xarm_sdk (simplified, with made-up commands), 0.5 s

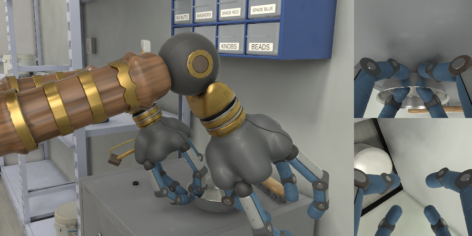R 656 -270 94, 57 -14 -81, 39 -82 41, 61, tips 0 -40 179, 40 0 179, 0 40 179, -40 0 179. L 642 -9 29, 42 -22 -88, -23 91 -34, 26, tips 0 25 176, 21 0 175, 0 -21 174, -21 0 175. Camera 253 -629 350, 48 85 -21, 87 -49 1
right.set_servo_cartesian([656.0, -269.9, 93.9, 153.1, -24.4, 37.1])
right.set_gripper_position(265)
right.move_thumb(0.0, -40.3, 179.3)
right.move_index(40.3, 0.0, 179.0)
right.move_middle(0.0, 40.3, 179.0)
right.move_ring(-40.3, 0.0, 179.0)
left.set_servo_cartesian([641.6, -9.0, 28.8, -159.0, 19.3, -158.7])
left.set_gripper_position(113)
left.move_thumb(0.0, 25.0, 176.1)
left.move_index(20.9, 0.0, 174.5)
left.move_middle(0.0, -20.7, 174.5)
left.move_ring(-20.7, 0.0, 174.5)

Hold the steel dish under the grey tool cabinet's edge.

right.set_servo_cartesian([655.9, -269.9, 93.9, 153.1, -24.4, 37.1])
right.set_gripper_position(263)
right.move_index(39.9, 0.0, 179.3)
right.move_middle(0.0, 40.0, 179.3)
right.move_ring(-40.0, 0.0, 179.3)
left.set_servo_cartesian([641.4, -8.9, 28.7, -159.0, 19.3, -158.7])
left.set_gripper_position(117)
left.move_thumb(0.0, 23.5, 178.3)
left.move_index(22.5, 0.0, 178.4)
left.move_middle(0.0, -22.2, 178.4)
left.move_ring(-22.2, 0.0, 178.4)
